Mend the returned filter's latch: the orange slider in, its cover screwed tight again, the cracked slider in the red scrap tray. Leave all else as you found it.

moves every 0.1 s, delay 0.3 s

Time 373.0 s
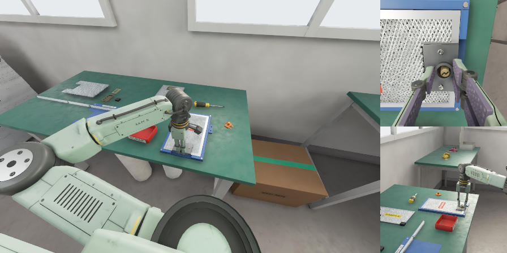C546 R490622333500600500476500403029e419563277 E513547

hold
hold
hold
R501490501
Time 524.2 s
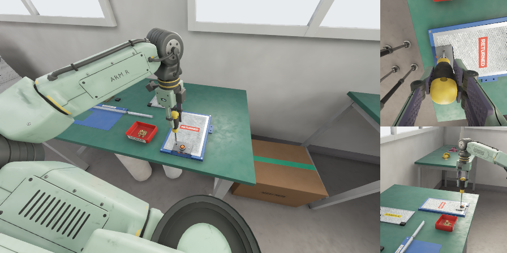C546 R484584336500600500519500598031e424542272 E513547

R499500502500443500500e501498500
R499500502500444500500e501497499
R498499501500444500500e499502500
R498500501500443500500e499502500
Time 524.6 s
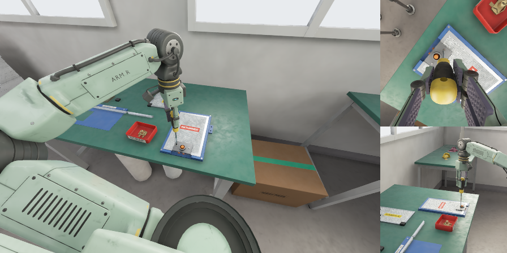C546 R484585337500600500438500579031e424542272 E513547

R498500501500443500500e500500499
R498499500500443500500e500499498
R498500499500443500500e500498497
R498500499500444500500e499500498
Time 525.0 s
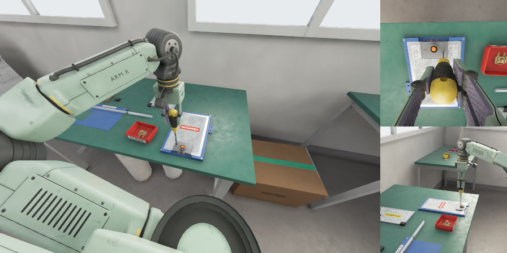C546 R483585338500600500400500505031e424542272 E513547

R498500499500443500500e498503499
R498500498500443500500e499502498
R499500498500443500500e500499497
R500500498500448500500e500497496
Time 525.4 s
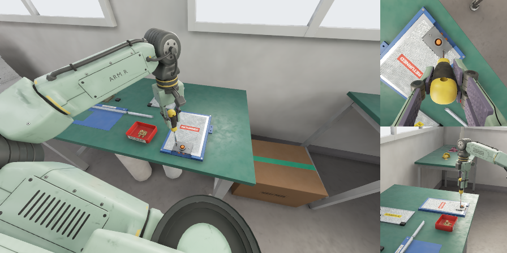C546 R482585337500600500430500428031e424542271 E513547

R500503499500467500500
R500506500500492500500
R500505501500522500500
R500503502500545500500
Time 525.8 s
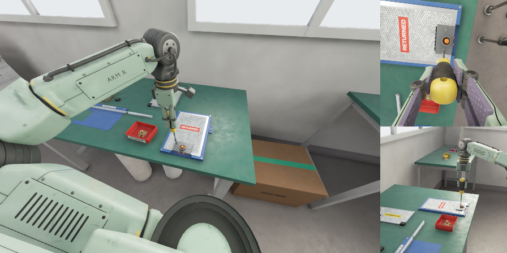C546 R482585336500600500491500400031e424542270 E513547

R501503502500555500500e496518510
R501503502500558499500e498511506
R502503501500558499500e500503502
R502503501500558500500e500503503
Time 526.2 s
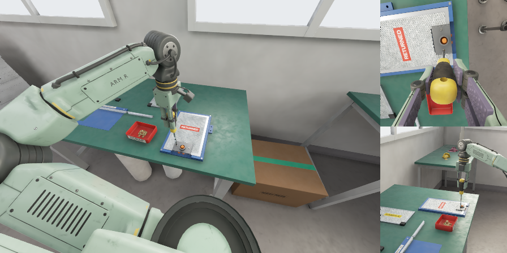C546 R482586337500600500444500417031e422548274 E513547

R502503501500558500500e500503503
R502503501499558500500e501498501
R502503500499557500500e500502502
R502503499500558500500e500502501
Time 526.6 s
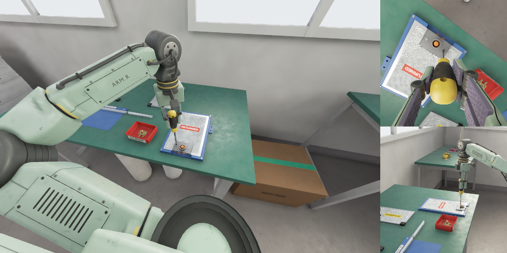C546 R483586338500600500401500489031e422549275 E513547

R502503499500557500500e500502501
R502503498500556500500e499503501
R502503498500558500500e500499499
R501503498499558500500e499502500
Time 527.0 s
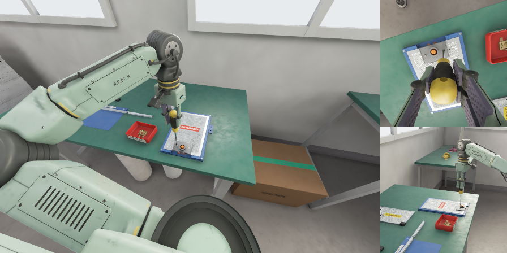C546 R484586337500600500426500567031e423549275 E513547

R500503498499558500500e499504501
R500503498499557500500e499499497
R499503498500557500500e499497495
R499503498500557500500e498502497
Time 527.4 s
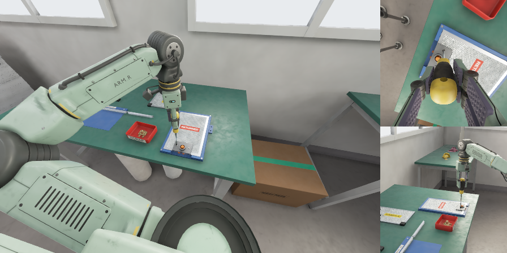C546 R484586336500600500503500600031e422549275 E513547

R498503498500557500500e499502498
R498503499500557500500e499502498
R498503499500559500500e499502498
R498503500500555500500e500497496
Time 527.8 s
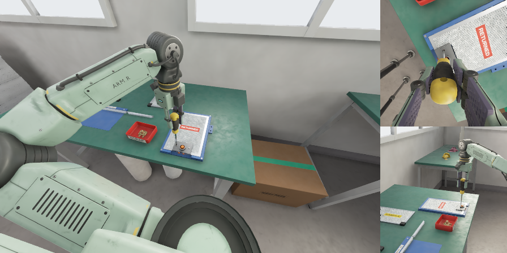C546 R484586336500600500569500572031e422549274 E513547

R499503500500534500500e500494494
R500503500500513500500
R500503500
hold
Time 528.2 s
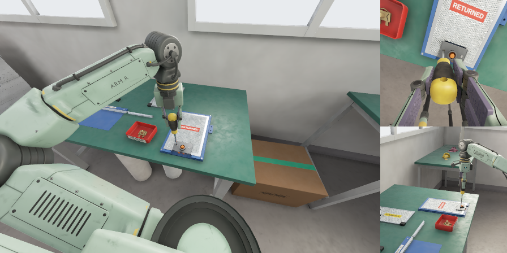C546 R483586335500600500600500498031e422547272 E513547

R500502500
R500499500
R500496500500497500500
R501496500500477500500e504485494
R502498500500455500500e505484494
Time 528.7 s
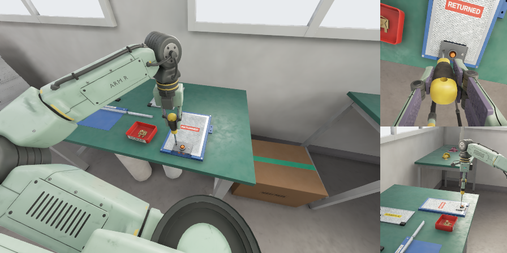C546 R483586335500600500600500496031e422547272 E513547

R502499501500446500500e503491497
R502500502500443500500e501498501
R502500502500443500500e500502504
R501500502500444500500e501499502
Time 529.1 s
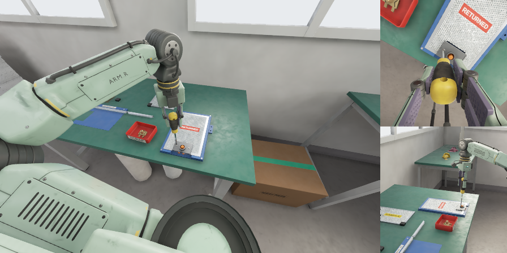C546 R484585335500600500587500549031e424542270 E513547

R501500502500443500500e501498501
R501499502500443500500e500502503
R500499502500444500500e500503504
R499500503500445500500e501498500
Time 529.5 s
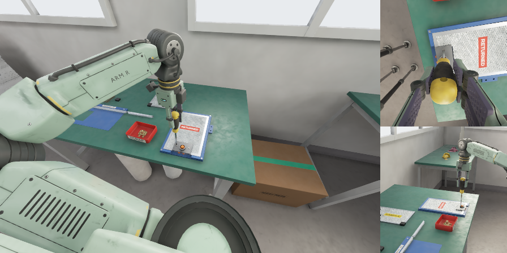C546 R484585336500600500519500598031e424542271 E513547

R499500502500443500500e500498499
R499500502500444500500e500499499
R498500502500443500500e500499499
R498500501500444500500e498503500
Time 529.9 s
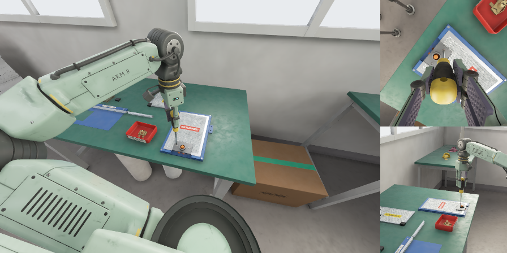C546 R484585337500600500447500585031e424542272 E513547

R498500500500445500500e498504500
R498500500500444500500e499500497
R497500499500442500500e499500497
R498499499500444500500e499499497
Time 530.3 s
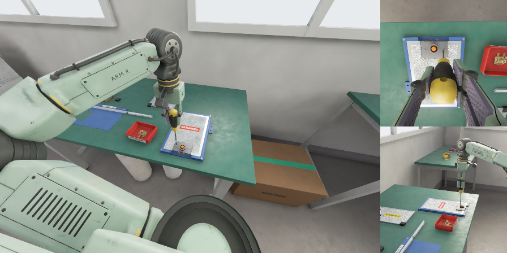C546 R483585338500600500400500506031e424543272 E513547

R498500499500444500500e500498497
R498500498500443500500e499502498
R499500497500444500500e499499496
R499500498500447500500e499500498
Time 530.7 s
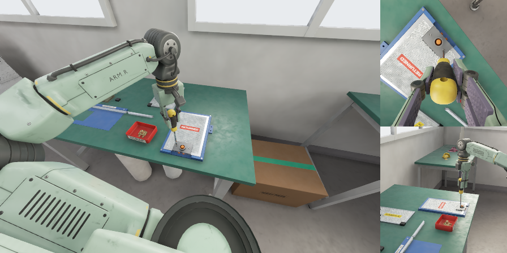C546 R482585337500600500431500427031e424542271 E513547

R500503499500468500500
R500506500500492500500
R500504501500522500500e497510505
R500503502500545500500e496517510
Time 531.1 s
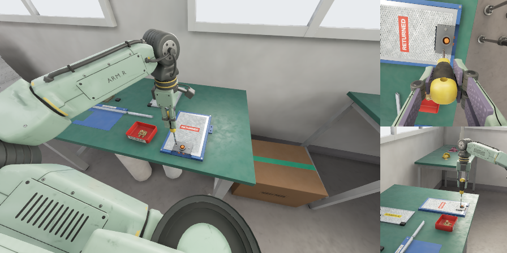C546 R482585336500600500494500400031e423542270 E513547

R501503502500556500500e496521512
R501503502500557500500e499511507
R502503502500557500500e500503503
R502503502500556500500e500504504
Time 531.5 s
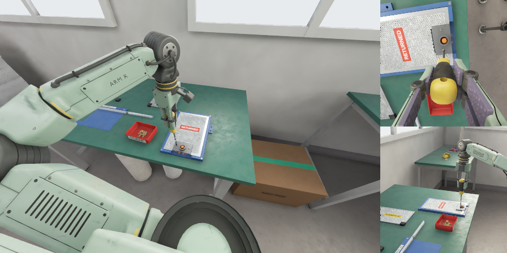C546 R482586337500600500443500418031e422548273 E513547

R502503501500558500500e500501502
R502503500500558500500e499504502
R503503500500558500500e500502502
R503503500500557500500e501498500
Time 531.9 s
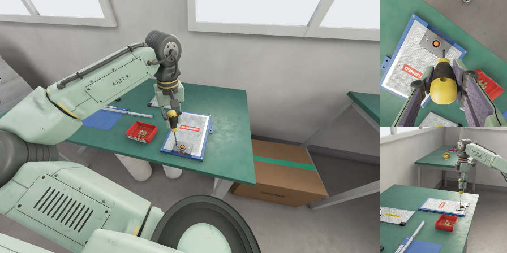C546 R483586338500600500401500488031e423549275 E513547

R502503499500558500500e499502500
R502503498500558499500e499502499
R501503498500557500500e500499498
R501503498500558500500e499502499
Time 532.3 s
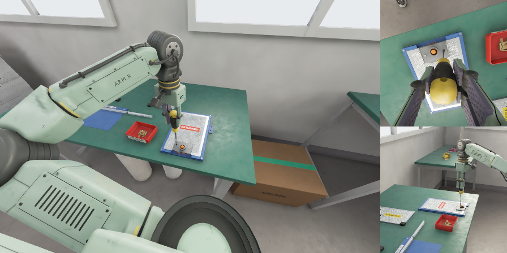C546 R484586337500600500427500568031e423549276 E513547

R500503498499557500500e499502499
R500503498499557500500e499502499
R499503498500557500500e498503498
R499503498500558500500e498501497
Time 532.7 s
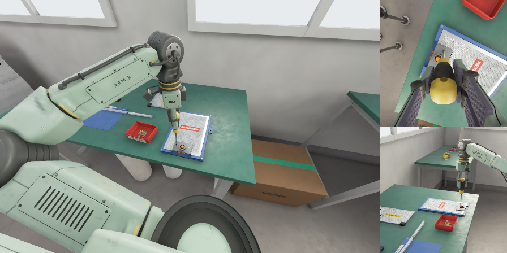C546 R484586337500600500493500600031e423549275 E513547

R498503498500558500500e498503498
R498503499500558500500e499501497
R498503499499558500500e500498497
R498503500500554500500e499503499
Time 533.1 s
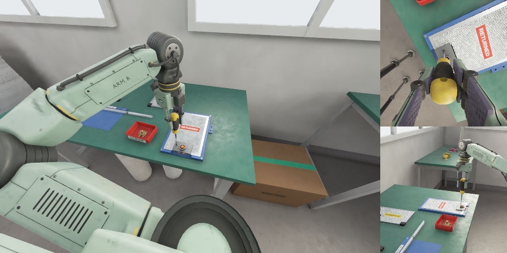C546 R484586335500600500577500563031e422549274 E513547

R499503500500533500500
R499503500500512500500
hold
hold
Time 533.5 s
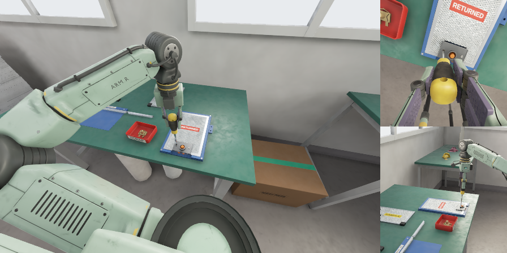C546 R483586335500600500600500501031e422549274 E513547

R500499500
R500496500499497500500
R501496500499477500500e503485494
R502498500500456500500e506474487
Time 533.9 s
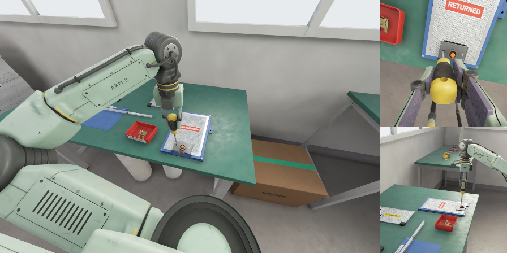C546 R483586335500600501600500496031e422550274 E513547

R502499501501445500500e504482491
R502500501500444500500e502494499
R501500502500444500500e501497501
R501500502500445500500e500501502
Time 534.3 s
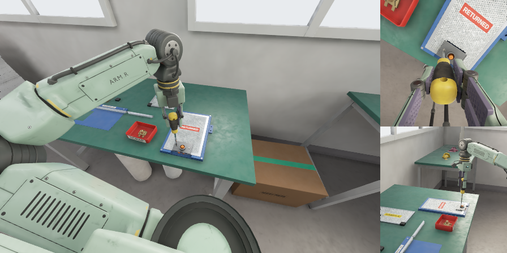C546 R484585335500600500586500550031e423543271 E513547

R501499502500444500500e500502503
R501500503500444500500e502497501
R500500503500444500500e501498501
R500499502500443500500e501498500
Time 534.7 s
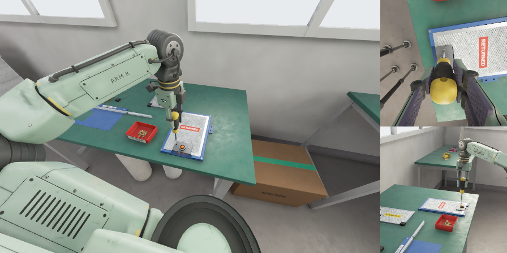C546 R484585336500600500519500598031e424543272 E513547

R499500502500444500500e500499500
R498500502500444500500e499504502
R498500502500444500500e499504502
R498500501500443500500e500500499
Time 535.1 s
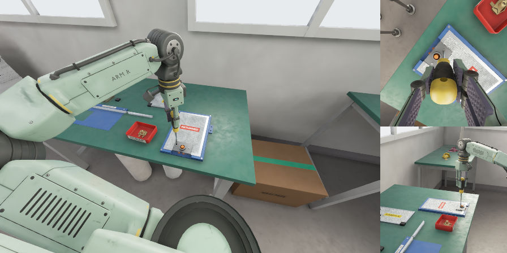C546 R484585337500600500438500578031e424541272 E513547

R498499500500443500500e499501499
R498500500500443500500e500499498
R498500500500443500500e500497497
R498500499500444500500e499502499
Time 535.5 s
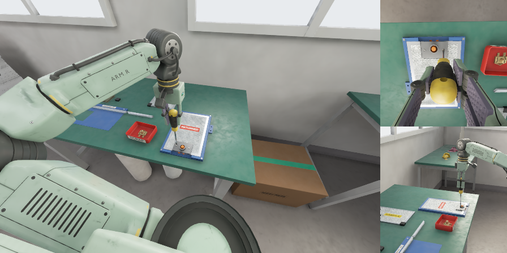C546 R483585338500600500400500506031e424542272 E513547

R498500498500443500500e498503498
R498500498500444500500e500498496
R498499498500444500500e500499497
R499500498500447500500e500497496
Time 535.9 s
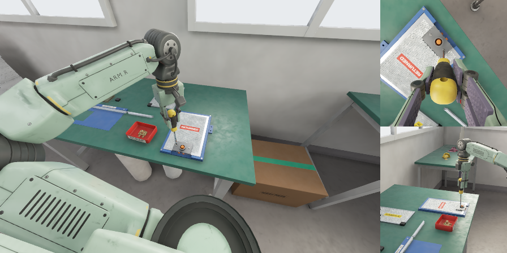C546 R482585337500600500431500428031e424543271 E513547

R500500499500466500500
R500499500500488500500
hold
hold
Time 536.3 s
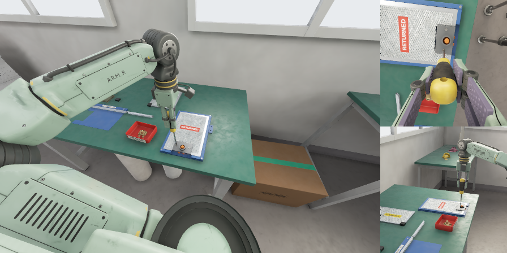C546 R482585337500600500494500400031e424541269 E513547

R500501500
hold
R500504500
R500506500500504500500
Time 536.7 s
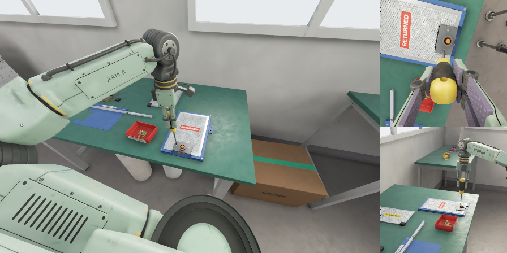C546 R482585337500600500496500400031e424541269 E513547

R500504501500523500500
R500503502500545500500e494524513
R501503502500556500500e495524514
R502503502500556500500e498511507
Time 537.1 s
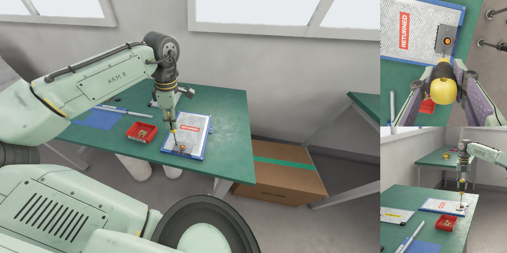C546 R482586337500600500482500402031e423544271 E513547

R502503501500556500500e501499501
R502503501500557500500e500503502
R502503500500557500500e500502502
R503503500500557500500e500502502
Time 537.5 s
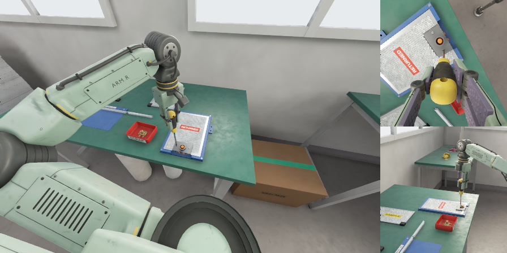C546 R482586338500600500414500449031e422548274 E513547

R503503499500557500500e500502502
R502503499499558500500e500501501
R502503498499557500500e500502501
R502503498499558500500e500500500
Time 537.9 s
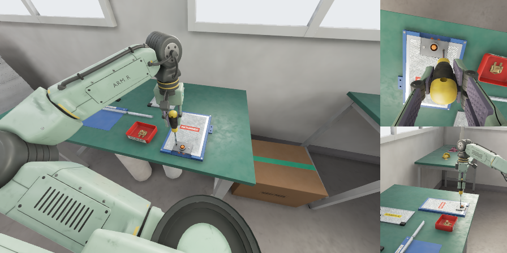C546 R483586338500600501402500520031e422549275 E513547

R501503498499557500500e499501499
R500503497499557500500e499503500
R500503497500558500500e499500497
R499503497500557500500e499501498
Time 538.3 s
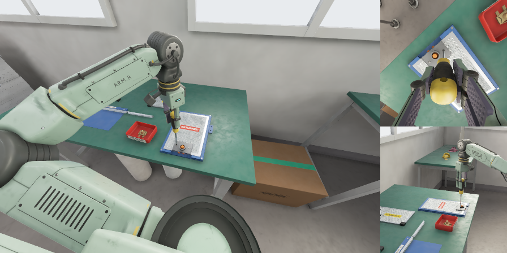C546 R484586337500600500460500592031e423549275 E513547

R499503497500557501500e499503500
R499503498499556501500e500498498
R498503499499556500500e500498497
R497503499500557500500e499501497
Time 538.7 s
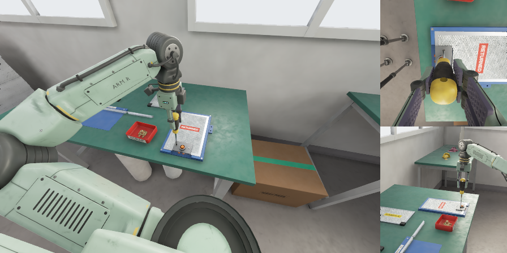C546 R484586336500600501545499589031e422550274 E513547

R497503499500558500500e499499496
R497503500500554501500e498506501
R499503500500533501500
R499503500500512500500
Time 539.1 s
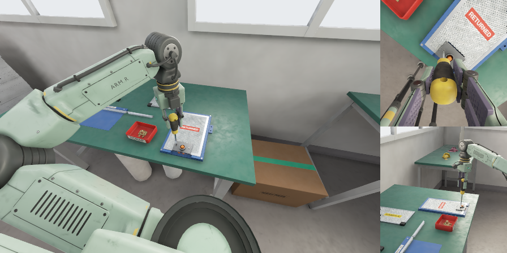C546 R483586335501600500597499525031e422549273 E513547

R499503500500503500500
hold
R500502500
R500499500
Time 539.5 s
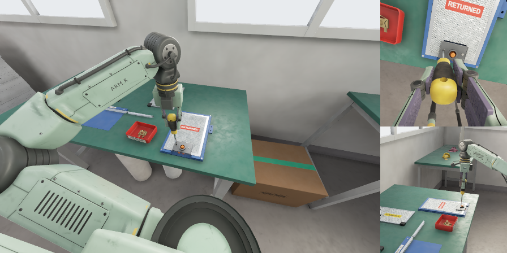C546 R483586335500600500600500496031e421551274 E513547

R501496500500496500500
R502496500500476500500e504482493
R503498500500455500500e507472488
R502499500500445500500e506477489
R502499501500444500500e504488496
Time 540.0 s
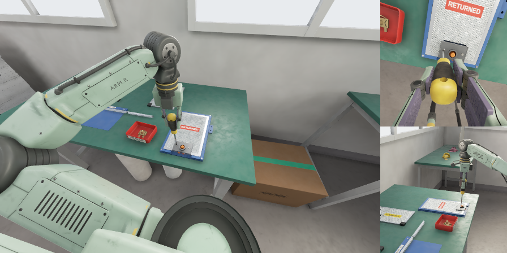C546 R483585335501600500600499503031e422548273 E513547

R502500502500444500500e501498502
R502500502500444500500e501502505
R501500503500444500500e501500502
R500500503500445500500e501500502
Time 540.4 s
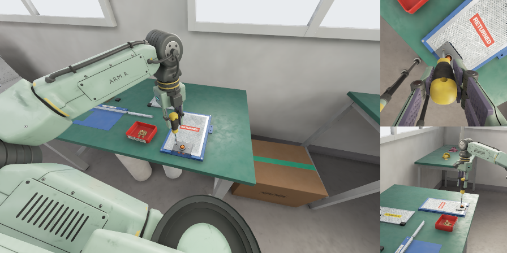C546 R484585335500600500566500575031e424542271 E513547

R500500503500443500500e500502503
R499500503500443500500e500501502
R499499502500443500500e500500501
R499499502500444500500e499503502
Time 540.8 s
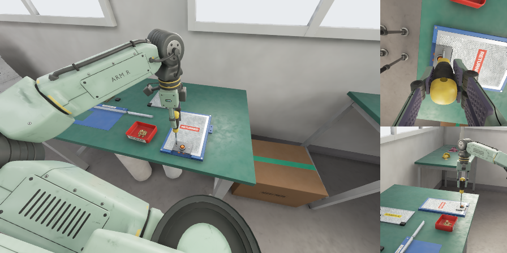C546 R484585337500600500488500599031e424542272 E513547

R498500502500445500500e500498499
R498500501500443500500e500498498
R498500500500444500500e499502499
R497500500500443500500e499502499
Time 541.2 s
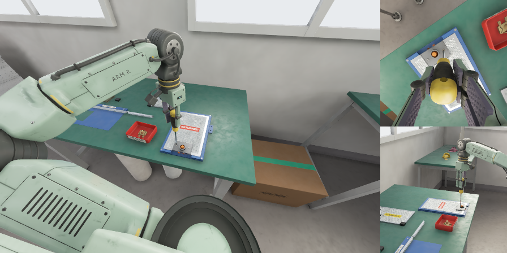C546 R484585338500600500417500555031e424542272 E513547

R497500500500444500500e499500498
R497500499500443500500e499500497
R498500498500443500500e499499496
R498500498500444500500e499500497
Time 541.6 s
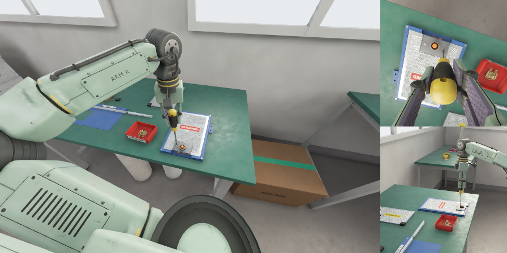C546 R483585338500600500403500474031e424542272 E513547

R498499498500442500500e499499496
R499500498500447500500e500498496
R500500498500468500500
R500500499500488500500
